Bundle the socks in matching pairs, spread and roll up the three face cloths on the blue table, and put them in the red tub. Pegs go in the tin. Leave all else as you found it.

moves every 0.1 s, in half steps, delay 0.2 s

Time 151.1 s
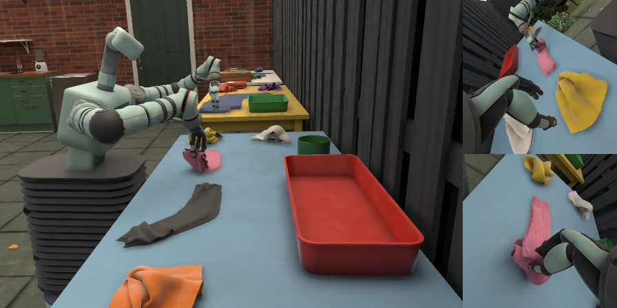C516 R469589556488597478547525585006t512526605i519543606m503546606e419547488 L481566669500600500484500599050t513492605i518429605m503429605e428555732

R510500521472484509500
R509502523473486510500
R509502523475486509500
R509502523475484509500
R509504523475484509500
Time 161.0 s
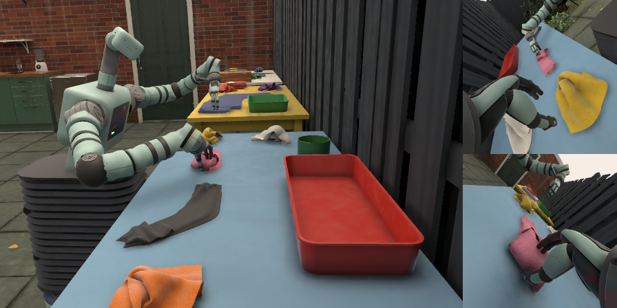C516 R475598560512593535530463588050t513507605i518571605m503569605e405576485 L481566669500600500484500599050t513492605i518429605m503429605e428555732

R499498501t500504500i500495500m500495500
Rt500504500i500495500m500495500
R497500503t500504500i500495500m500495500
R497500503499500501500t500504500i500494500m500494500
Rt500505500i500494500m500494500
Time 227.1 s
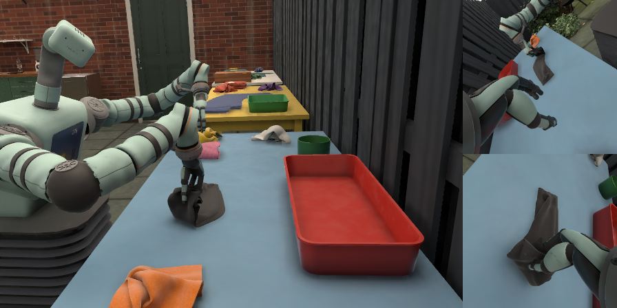C516 R472590462478590462544544579003t513526606i518541605m503542606e429556401 L473566565500600500484500599050t513492605i518429605m503429605e420555628

R506500520473488510500
R504502518475488511500
R506502517475488511500
R504504516473488510500
R503506517473488510500
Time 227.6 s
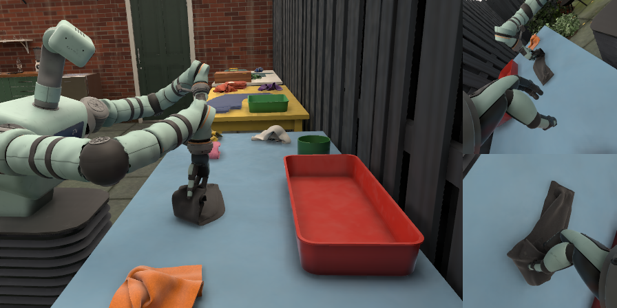C516 R474591467475574438529567569003t513526606i518541605m503542606e439549415 L473566565500600500484500599050t513492605i518429605m503429605e420555628

R503508514473488510500
R503508511473490507500
R501508510476492507500
R500508508480494506500
R499506504486496503500
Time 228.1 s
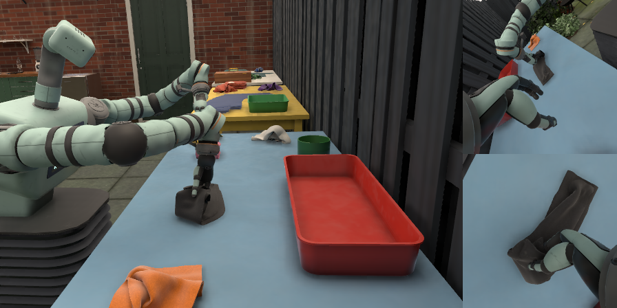C516 R476593470476553419515585551003t513526606i518541605m503541606e444545431 L473566565500600500484500599050t513492605i518429605m503429605e420555628

R499502501490496501500
R497500500
hold
hold
hold
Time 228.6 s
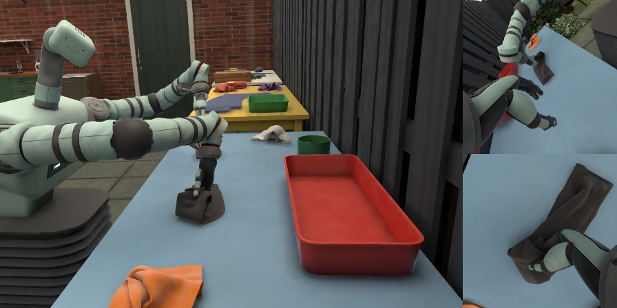C516 R476594471477544413511590542003t513526606i518541605m503541606e446544439 L473566565500600500484500599050t513492605i518429605m503429605e420555628

Rt501516496i499497499m500497498
Rt500509497i500505500m500504499
Rt500500498i500512501m500512500
Rt500497499i500513500m500513500
Rt500495499i500512498m500511499
Ri500507499m500505500
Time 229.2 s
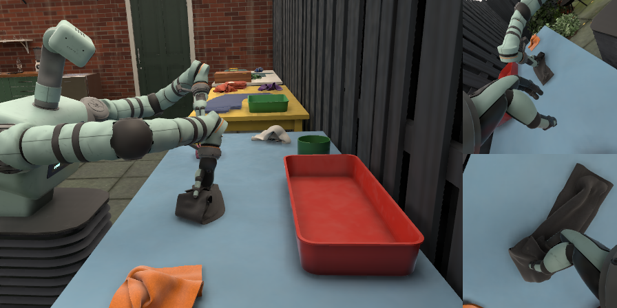C516 R476594471477544413511590543009t513527605i518548607m503549606e446544439 L473566565500600500484500599050t513492605i518429605m503429605e420555628

Ri500502500
hold
Rm500499500
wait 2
R499492507501500499500e503510508
R501486516504498499500
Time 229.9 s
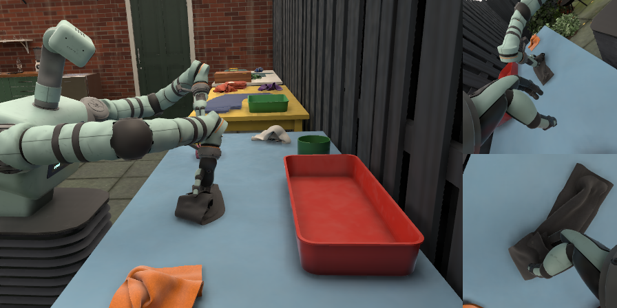C516 R476594471477544413511590543021t513523604i518556605m503556606e446544439 L473566565500600500484500599050t513492605i518429605m503429605e420555628

R504482524508498497500
R504476530511498497500t500497500i500503500m500503500
R500474523517496497500t500492500i500508500m500509500
R499472510523494494500t500487500i500513500m500514500
R497472500528494494500t500483500i500516500m500517500
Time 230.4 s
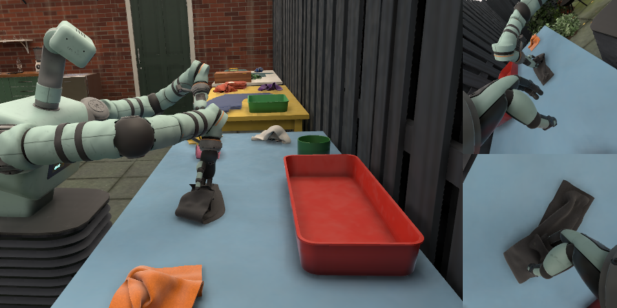C516 R478591478479551416512586549024t513521604i518558605m503557606e446544441 L473566565500600500484500599050t513492605i518429605m503429605e420555628

R497474494531496494500t500482500i500518500m500517500
R496476493531496494500t500487500m500512500
R494478492528496494500
R494482492528496494500t500497500e490532459
R496486490531496494500
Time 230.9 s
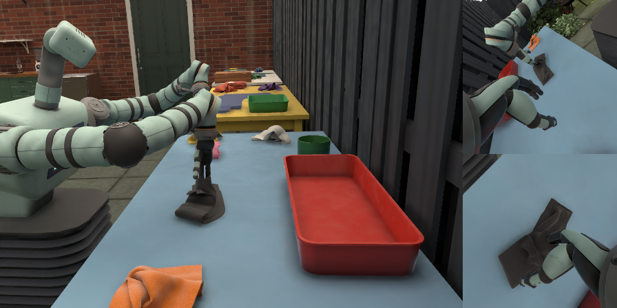C516 R478585478487573433513569571069t513499605i518581606m503580606e444545431 L473566565500600500484500599050t513492605i518429605m503429605e420555628

R494492489533496496500
R496494487530496496500
R496496484530498496500
R493496482531500497500
R494496477531500497500
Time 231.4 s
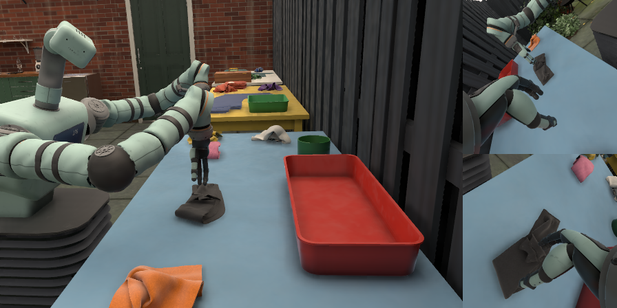C516 R477583477494590456513544589072t512497605i518581606m503581606e440554419 L473566565500600500484500599050t513492605i518429605m503429605e420555628

R496496476531498497500
R493498473533498496500
R493498470531498494500e466550469
R496498467530498496500
R496498467528498497500
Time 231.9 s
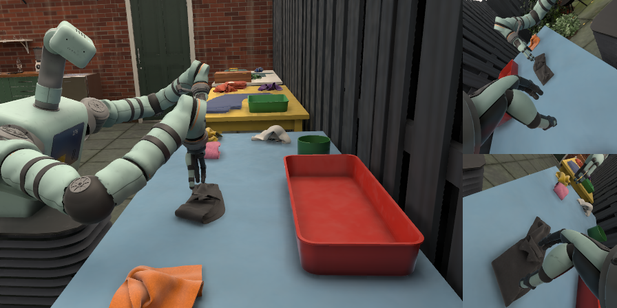C516 R476583471498599485513515598072t512497605i518581606m503581606e433565407 L473566565500600500484500599050t513492605i518429605m503429605e420555628

R494498472525500497500
R494498475523500497500
R494498480516500499500
R497498486510500499500
hold
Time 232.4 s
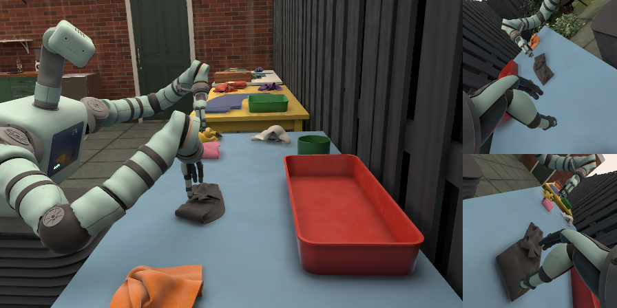C516 R475583464501599510513490599072t512497605i518581606m503581606e423575399 L473566565500600500484500599050t513492605i518429605m503429605e420555628

hold
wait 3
R497496500
hold
hold
R496500496503502500500t500502500i500498500m500498500
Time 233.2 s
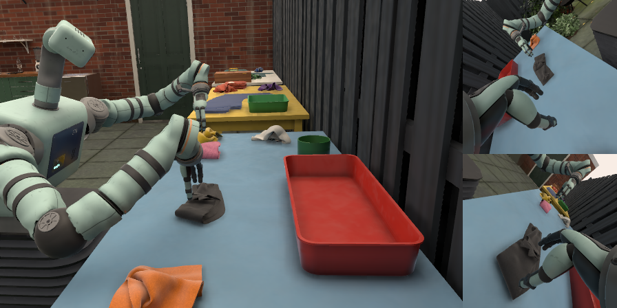C516 R475583463502599513512487598072t512497605i518581606m503581606e421577398 L473566565500600500484500599050t513492605i518429605m503429605e420555628

R493502490507508499500t500508500i500493500m500493500
R491506486510512499500t500511500i500489500m500489500
R490512482511516497500t500511500i500490500m500489500
R489518480516520496500t500511500i500490500m500489500
R489522483517524494500t500502500i500499500m500499500
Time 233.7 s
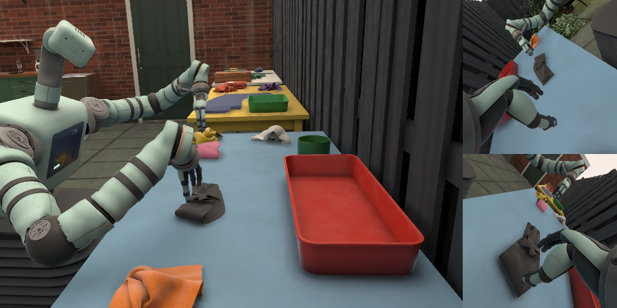C516 R474584461504598518519481596055t513506605i518573606m503573606e418580396 L473566565500600500484500599050t513492605i518429605m503429605e420555628

R491524486517526494500t500506499i500496499m500497499e453556499
R494526492518526496500t500502500i500496500m500497500
R497530497516520496500t500499500i500499500m500499500
R499532501514512494500t500504500i500497500m500497500
R499528504t500502500i500499500m500499500
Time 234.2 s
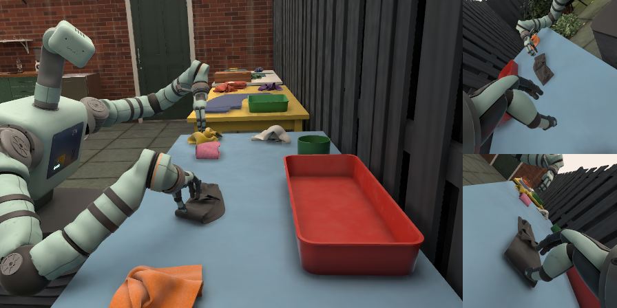C516 R473592458514594532539465585039t513514604i518565605m503565605e405593394 L473566565500600500484500599050t513492605i518429605m503429605e420555628

R499522504503502497500t500503500i500497500m500498500
R500516503t500499500i500500499
R499510501t500499500i500501500
Ri500501500
R499500499
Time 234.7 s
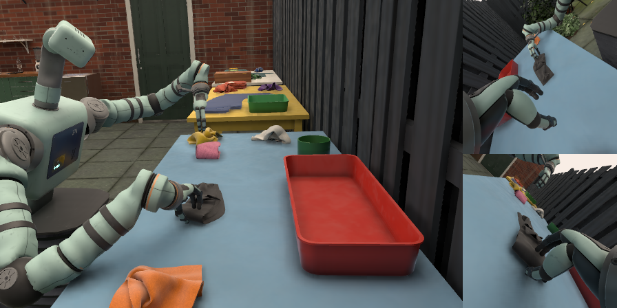C516 R473599459518591536541459582036t513515605i518563605m503563606e399602397 L473566565500600500484500599050t513492605i518429605m503429605e420555628

R499500499
hold
Rt500502500i500497500m500497500
R500498503t500504500i500495500m500494500
Rt500504500
R501496504t500504500i500495500m500494500
R501496504t500504500i500495500m500494500
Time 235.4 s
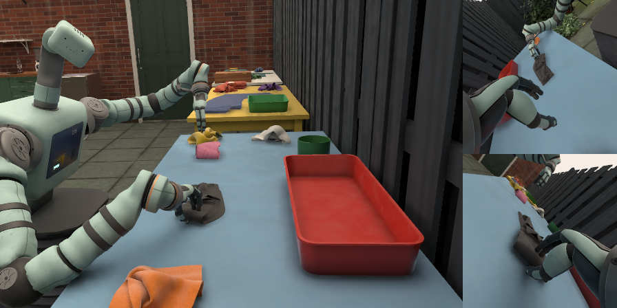C516 R473599459518591536541460582029t513518604i518560605m503559606e399602397 L473566565500600500484500599050t513492605i518429605m503429605e420555627

R503496506t500504500i500495500m500494500
R503498506t500504500i500495500m500494500
R501498504t500504500i500495500m500494500
R501498504t500504500i500495500m500494499
R503496506t500505500i500495500m500494499
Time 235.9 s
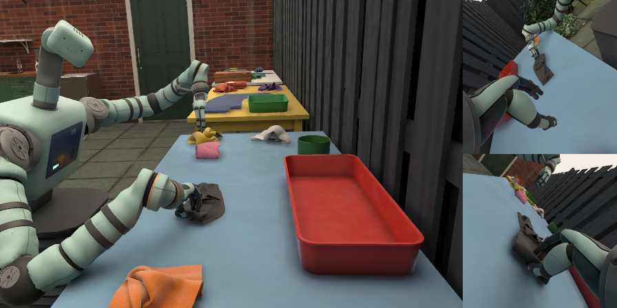C516 R474598460518591536541459582016t513523604i518553605m503551606e400602398 L473566565500600500484500599050t513492605i518429605m503429605e420555627

R504496504t500505500i500495500m500494500
R504498504t500505500i500494500m500495500
R504498504t500506500i500494500m500494500
R503498503t500507500i500493499m500494499
R504498504i500492498
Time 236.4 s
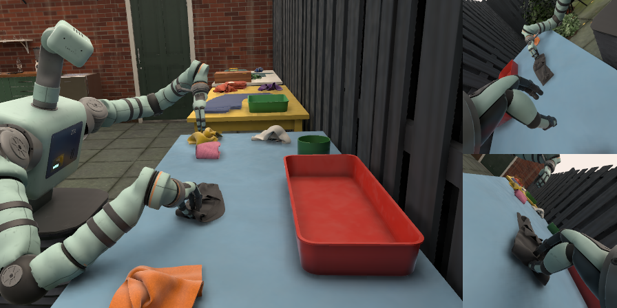C516 R474598462518591536541460582005t512527605i518546606m503543606e401601399 L472566565500600500484500599050t513492605i518429605m503429605e421555627

R504498507t501509498i499494498
R503498506t501515496i499492497m501493497
R503498503t502519494i498490496m501492496
Ri499490496
hold
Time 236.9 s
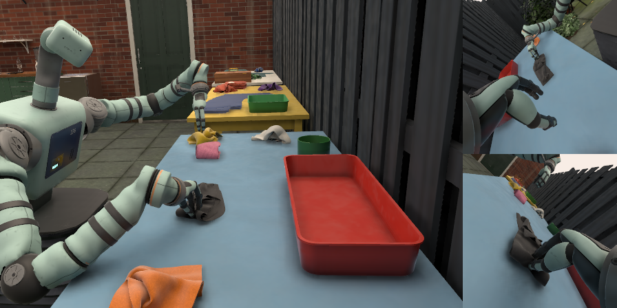C516 R474598463518591536541460582002t512527606i518542605m503542607e402601399 L472566565500600500484500599050t513492605i518429605m503429605e421555627

hold
hold
Rt502520494
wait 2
R501498499499498501500
R503494500493496504500
R501488501489494506500
R499482504484494507500
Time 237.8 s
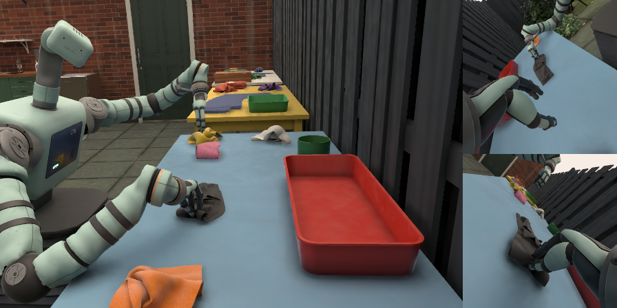C516 R475598463518592536541460582002t512527606i519541605m502542607e403601399 L473566565500600500484500599050t513492605i518429605m503429605e421555627

R497478508479492510500
R499476510475488511500e551450503
R500504500499500501500
R500504500
hold
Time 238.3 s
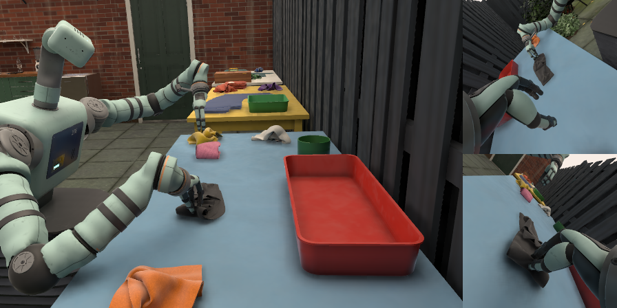C516 R475595463512595528539469587002t512527606i519540605m502542607e407595397 L472566565500600500484500599050t513492605i518429605m503429605e420555628

hold
hold
hold
Re501492496
Re500462472
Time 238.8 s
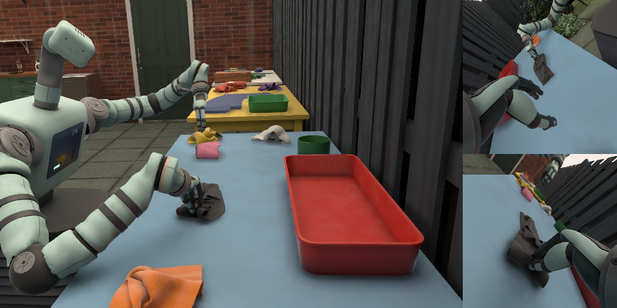C516 R475596463512595527539470587002t512527606i519540605m502542607e407595397 L473566565500600500484500599050t513492605i518429605m503429605e420555628

R497496500e498432453
Re500418452
Re501416462 L497496500
Re503418472
Re504420479
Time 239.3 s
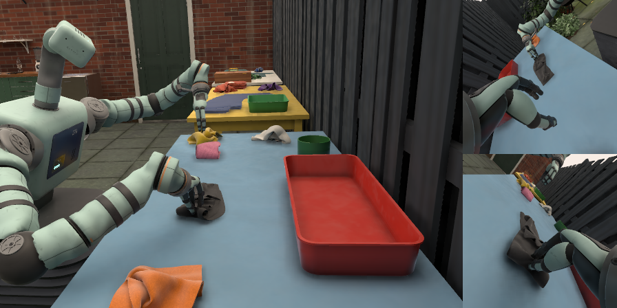C516 R475596464512596527539471587002t512527606i519540605m502542607e407581388 L473566565500600500484500599050t513492605i518429605m503429605e420555628

Re507424487
Re507438493
hold
hold
hold
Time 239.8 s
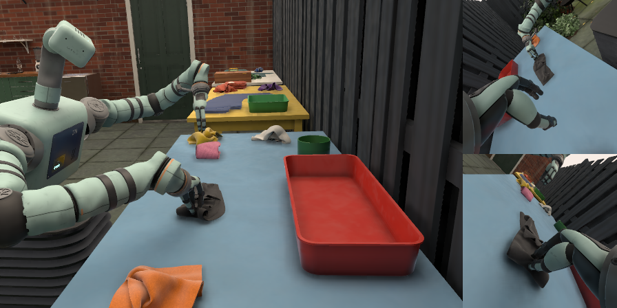C516 R475596463512596527540470587002t512527606i519540605m502542607e407560383 L473566565500600500484500599050t513492605i518429605m503429605e420555628

hold
R499494501499498501500
R500490503492496503500
R500484506487494504500
R500482508483492506500
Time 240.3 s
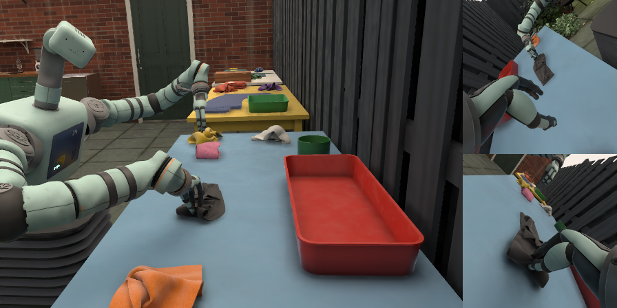C516 R475596463511596526539472588002t512527606i519540605m502542607e408559383 L473566565500600500484500599050t513492605i518429605m503429605e420555628

R501480510479492507500
R501478513475490509500
R503478514472488509500
R503480517472488509500e548468539
R503482517470488507500
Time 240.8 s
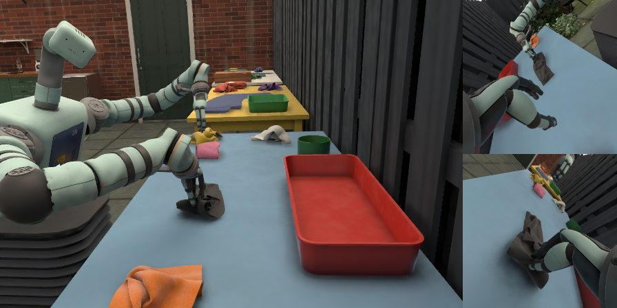C516 R476591466502600505531495595002t512527606i519540605m502542607e418552390 L473566565500600500484500599050t513492605i518429605m503429605e420555628

R503482517472488506500
R501484518472488506500
R503488520472488506500
R503492520472488506500
R501496521472488506500
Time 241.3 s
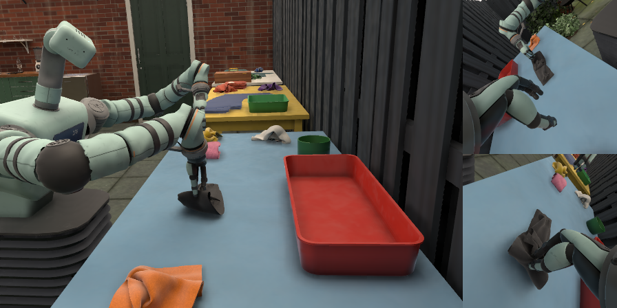C516 R477588470496597477519523595001t512527606i518540605m502541607e430544401 L473566565500600500484500599050t513492605i518429605m503429605e420555628

R501498524472488503500
R501500527470488501500
R501500527470488501500
R503502528472488500500
R500502528472488500500
